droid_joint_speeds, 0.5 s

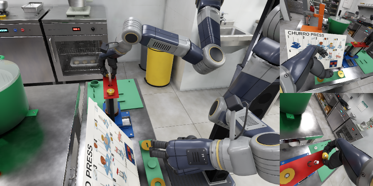R joints -67 56 66 85 -78 -79 43, 528 -96 252, 0 -1 -100, 65 -76 1, 19, tips 10 28 124, 25 61 125, 8 62 125, -10 41 57, -22 41 52. L joints -1 15 61 106 49 -114 -15, 386 286 251, 7 -74 -67, -100 -9 0, 59, tips 15 -9 124, 23 -84 125, 6 -84 125, -10 -41 66, -21 -39 60. Torso joints 675. Base. Camera 532 580 643, -17 -79 -59, -98 18 4

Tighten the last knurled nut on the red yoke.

[0.06, 0.05, -0.04, -0.14, -0.15, -0.12, 0.31, 0.96, 0.008, 0.004, -0.004, 0.000, 0.000, 0.000, -0.001, -0.003, -0.002, 0.000, 0.002, -0.002, 0.000, 0.000, 0.000, 0.00, 0.00, 0.00, 0.00, 0.00, 0.00, 0.00, 0.38, 0.000, 0.000, 0.000, 0.000, 0.000, 0.000, 0.000, 0.000, 0.000, 0.000, 0.000, 0.000, 0.000, 0.000, 0.000, 0.000, 0.000, 0.000, 0.000]
